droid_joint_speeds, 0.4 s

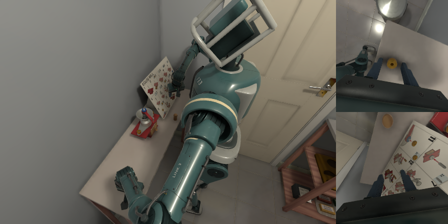R joints 88 55 -115 137 54 -89 -42, 334 -251 153, 24 -28 -93, 77 64 0, 46. L joints 34 82 -75 111 66 -56 -47, 299 406 21, 0 0 -100, 99 12 0, 50. Torso joints 460. Base. Camera 44 593 839, 26 -67 -69, -93 -37 0

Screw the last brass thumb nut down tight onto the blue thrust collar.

[0.00, 0.00, 0.00, 0.00, 0.00, 0.00, 0.00, 0.58, 0.00, 0.00, 0.00, 0.00, 0.00, 0.00, 0.00, 0.80, 0.000, 0.000, 0.000, 0.000]
